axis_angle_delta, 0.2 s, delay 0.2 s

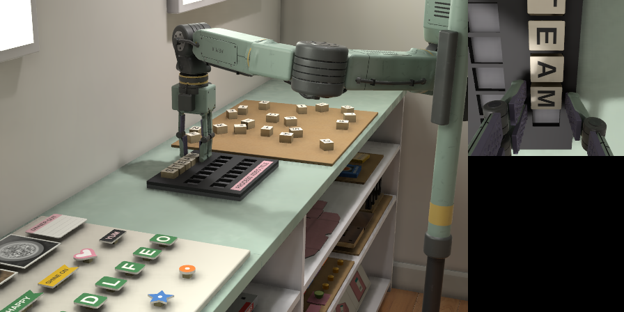R 578 414 39, 0 0 -100, 82 58 0, 39. Base. Camera -855 1239 547, 80 -52 -30, -54 -84 0

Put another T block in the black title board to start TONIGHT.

position: 1.0 -2.5 2.9; rotation: 0.00 -0.01 1.00 8.2
base: 0.0 0.0 0.0
